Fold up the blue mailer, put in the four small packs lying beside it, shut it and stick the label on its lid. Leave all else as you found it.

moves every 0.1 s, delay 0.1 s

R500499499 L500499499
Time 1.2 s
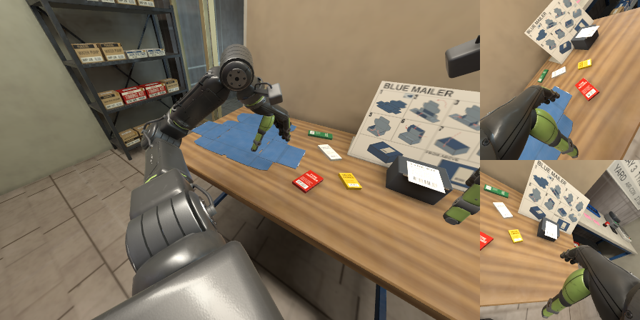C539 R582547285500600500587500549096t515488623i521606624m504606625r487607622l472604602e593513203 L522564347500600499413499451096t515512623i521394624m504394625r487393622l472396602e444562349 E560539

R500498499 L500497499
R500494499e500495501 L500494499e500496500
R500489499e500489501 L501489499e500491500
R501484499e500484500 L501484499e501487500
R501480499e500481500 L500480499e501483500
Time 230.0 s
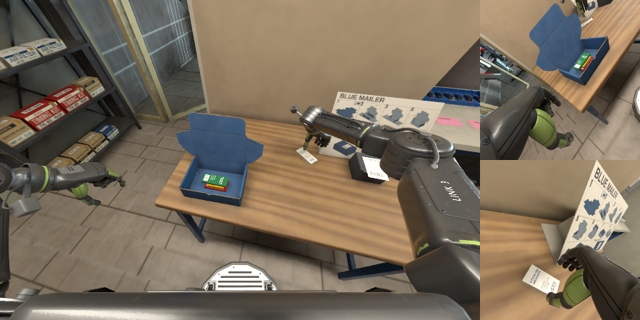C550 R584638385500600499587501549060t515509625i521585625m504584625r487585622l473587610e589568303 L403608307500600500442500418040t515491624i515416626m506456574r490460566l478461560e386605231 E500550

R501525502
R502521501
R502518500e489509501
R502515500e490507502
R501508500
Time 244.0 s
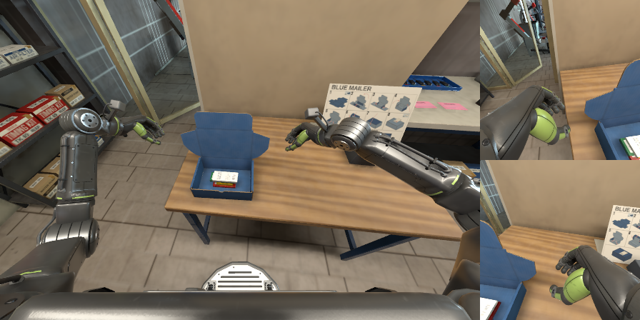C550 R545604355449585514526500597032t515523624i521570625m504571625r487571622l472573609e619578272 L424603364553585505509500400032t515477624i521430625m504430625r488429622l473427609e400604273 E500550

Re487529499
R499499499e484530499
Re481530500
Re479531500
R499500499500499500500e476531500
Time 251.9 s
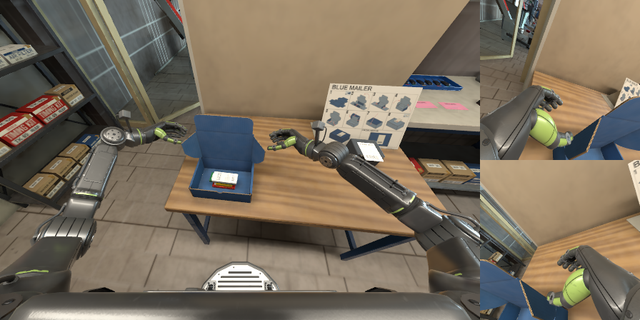C550 R531609363412543519524507597058t515510625i521583626m504584625r487584621l473586609e612593268 L443609373590543497500494400058t515490624i521417625m504416625r488416622l472414609e398602274 E500550

hold
hold
hold
R500500501
R499499501 L501499499
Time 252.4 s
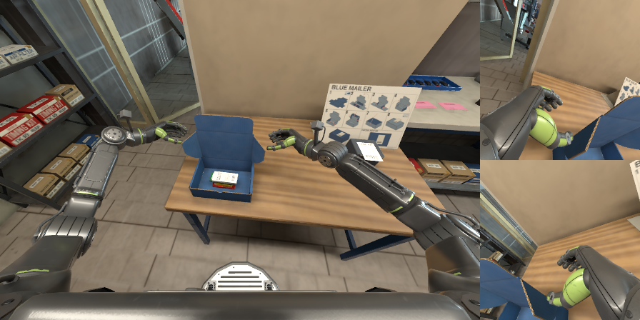C550 R531609364412543519524507597058t515510625i521583626m504584625r487584621l473586609e612593268 L443609373590543497500494400058t515490624i521417625m504416625r488416622l472414609e398602274 E500550

R499499500 L501499499
hold
L500499499
hold
R499499496501500500500 L501499497
R496498487503498500500 L503498488503503500500
R492497480505497500500 L506497481505505499500
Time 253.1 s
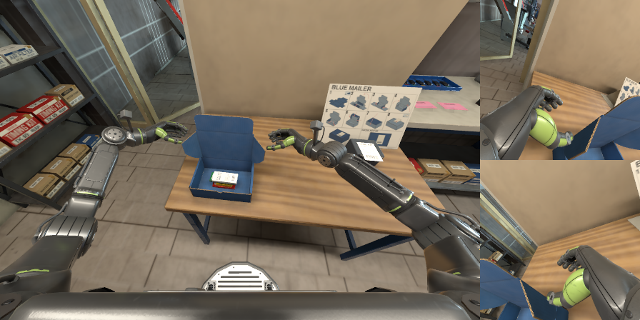C550 R530609363412543519524506597058t515510625i521583626m504584625r487584621l473586609e612594267 L444609372590543497500495400058t515490624i521417625m504416625r488416622l472414609e398603273 E500550

R490497485 L508497485
R490498495 L510498494
R490499501 L511499498
R489500502 L511499499
R489499500 L511499498
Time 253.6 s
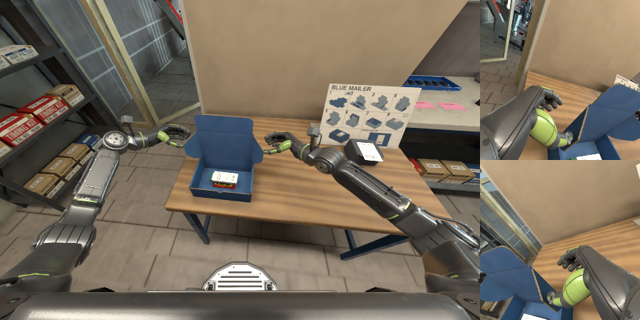C550 R525609359411542519522502598058t515510625i521583626m504584625r487584621l473586609e610598267 L448608368590542495496499400058t515489624i521417625m504416625r488416622l472414609e398605271 E500550

R489499499t500500499 L511499497t500501500
R488499498501500500500 L512499495
R486499497 L514499493
R484499495t501499500 L516499492
R483499495 L516499491
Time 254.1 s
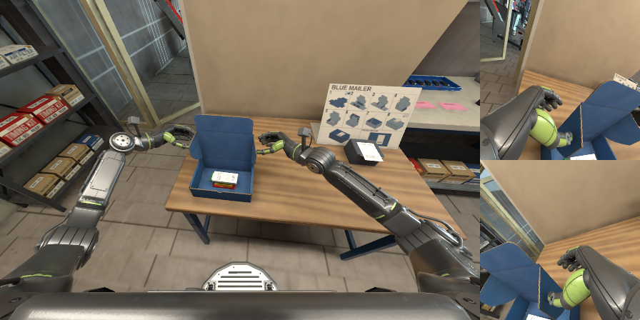C550 R519609359411542519522501598058t514511624i521583626m504584625r487584621l473586609e606601268 L454608366590542495496498400058t514489624i521417625m504416625r488416622l472414609e399606270 E500550

R483499495 L516498491t502501501
R484498496t502499501 L515498492
R490498497t503499501 L509499495
L503499498t502500500
hold
